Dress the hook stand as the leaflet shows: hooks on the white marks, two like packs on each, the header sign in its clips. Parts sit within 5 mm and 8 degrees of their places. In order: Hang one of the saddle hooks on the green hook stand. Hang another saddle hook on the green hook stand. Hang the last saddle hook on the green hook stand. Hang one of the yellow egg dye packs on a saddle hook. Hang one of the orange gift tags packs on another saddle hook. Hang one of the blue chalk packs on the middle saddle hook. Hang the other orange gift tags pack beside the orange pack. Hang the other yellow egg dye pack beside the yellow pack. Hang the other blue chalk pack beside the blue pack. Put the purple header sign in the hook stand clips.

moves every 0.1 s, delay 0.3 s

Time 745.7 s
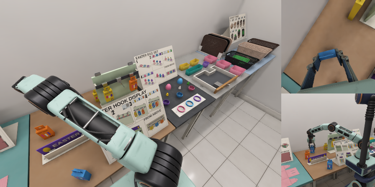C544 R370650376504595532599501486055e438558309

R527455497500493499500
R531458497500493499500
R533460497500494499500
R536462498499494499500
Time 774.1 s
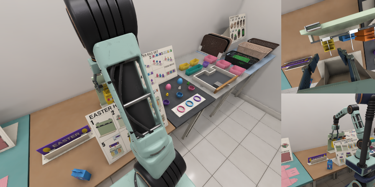C544 R448609382498600504584499555077e486511306

R468502459504510501500
R469506458503510501500
R472508458503510501500
R474511457504510501500
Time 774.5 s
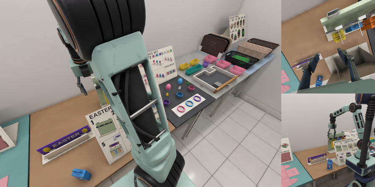C544 R435604366498599510590498543077e488507294

R476512455504510502500
R479513454504510502500
R482513453503510501500
R486513452503510501500
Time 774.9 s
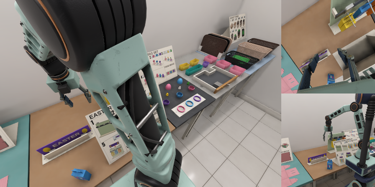C544 R423608347498599517596497528077e488505286

R490514451504510502500
R495513450504510502500
R499512450503510501500
R503512450503510501500
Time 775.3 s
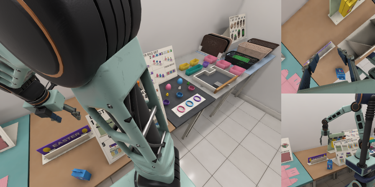C544 R416614326499597523599498513077e487504279

R508512450503510501500
R513511451503509501500
R517510452503507501500
R520510454
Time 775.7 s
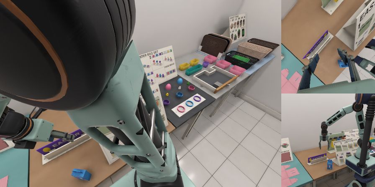C544 R416619304501596529600500498077e487504273

R523513456
R525519465e502500497
R523523474e496501499
R513521488e492502499
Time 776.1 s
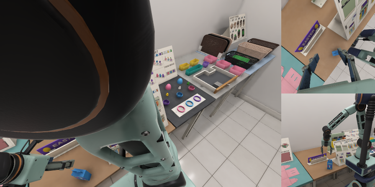C544 R424624283502594533599502490077e490503268

R504515499
R501509503
R500505502
hold
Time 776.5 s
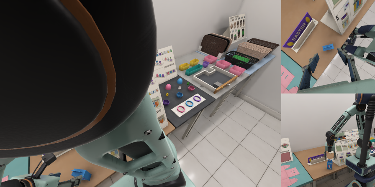C544 R431633274502594533599502490077e489504267

hold
hold
R501511505
R501524510500501499500
R501534513
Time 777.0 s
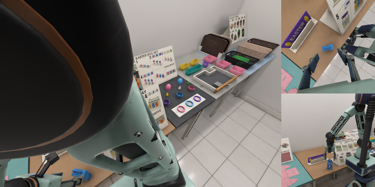C544 R431635274502595532599501490077e487504266

R502536512
R502530510
R501521506
R501510503
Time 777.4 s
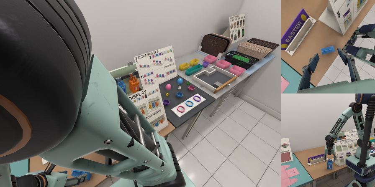C544 R432644278504595532599500489077e479507266

hold
hold
hold
R500500500500500500472
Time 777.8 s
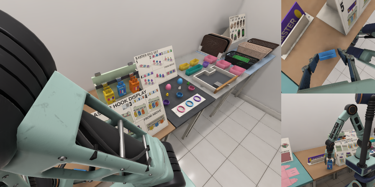C544 R432654281504595532599500489077e471511264

hold
hold
hold
hold
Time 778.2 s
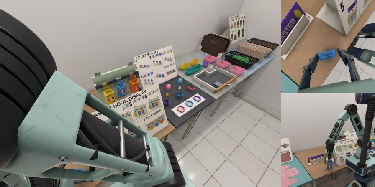C544 R432654281503595532599500489074e472511264

hold
R500500500500500500494
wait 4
R499487501
R498473502
R496460508
